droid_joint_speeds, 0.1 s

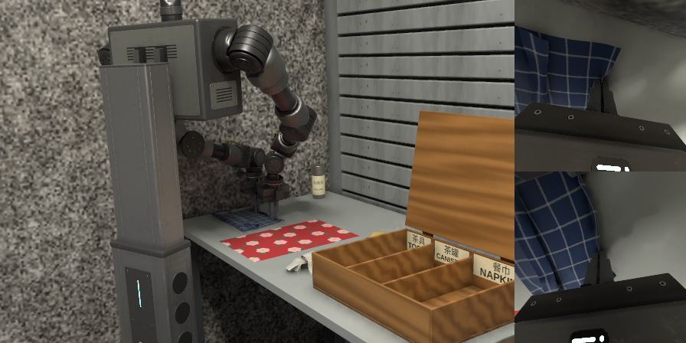R joints 50 -2 -85 46 -56 -28 60, 501 -5 14, 5 12 -99, 90 -43 0, 2. L joints 28 -10 -14 49 14 -78 68, 554 111 13, 0 0 -100, 90 -43 0, 2. Torso joints 943. Base. Camera -1255 -1230 639, 79 58 -21, 58 -81 -6

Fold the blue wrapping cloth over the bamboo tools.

[-0.02, 0.03, 0.01, 0.10, -0.01, -0.05, 0.05, 0.97, -0.07, 0.02, -0.01, 0.09, 0.01, -0.02, -0.01, 0.97, 0.000, 0.000, 0.000, 0.00]
